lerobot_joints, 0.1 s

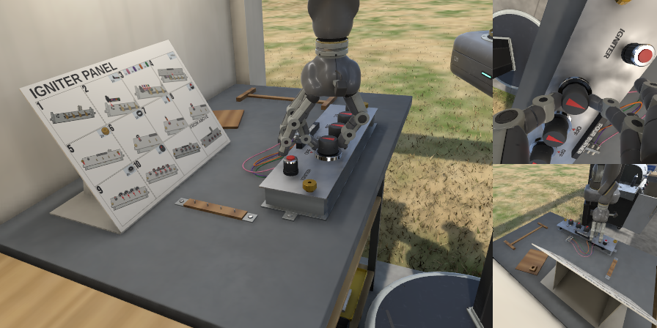R joints -14 22 -9 136 1 26 -8, 428 32 83, 1 -1 -100, 100 0 1, 34, tips 0 -30 174, 30 95 176, 0 28 177, -30 94 176. Torso joints 827. Base. Camera 538 795 428, 8 -89 -46, -100 -5 -8
{"j1.pos": -13.7, "j2.pos": 22.0, "j3.pos": -8.9, "j4.pos": 135.7, "j5.pos": 1.1, "j6.pos": 25.6, "j7.pos": -8.2, "grip.pos": 22, "thumb_x.pos": 0.0, "thumb_y.pos": -29.6, "thumb_z.pos": 174.5, "index_x.pos": 30.3, "index_y.pos": 94.5, "index_z.pos": 176.0, "middle_x.pos": 0.0, "middle_y.pos": 27.9, "middle_z.pos": 177.0, "ring_x.pos": -30.3, "ring_y.pos": 94.2, "ring_z.pos": 176.3, "t1.pos": 827.5, "forward.pos": 0.0, "left.pos": 0.0, "turn_left.pos": 0.0}

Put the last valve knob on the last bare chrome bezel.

{"j1.pos": -13.8, "j2.pos": 21.9, "j3.pos": -9.0, "j4.pos": 135.7, "j5.pos": 0.9, "j6.pos": 26.0, "j7.pos": -8.1, "grip.pos": 13, "thumb_x.pos": 0.0, "thumb_y.pos": -3.1, "thumb_z.pos": 164.7, "index_x.pos": 30.3, "index_y.pos": 95.0, "index_z.pos": 175.9, "middle_x.pos": 0.0, "middle_y.pos": -13.6, "middle_z.pos": 158.3, "ring_x.pos": -30.3, "ring_y.pos": 94.1, "ring_z.pos": 176.3, "t1.pos": 827.1, "forward.pos": 0.0, "left.pos": 0.0, "turn_left.pos": 0.0}
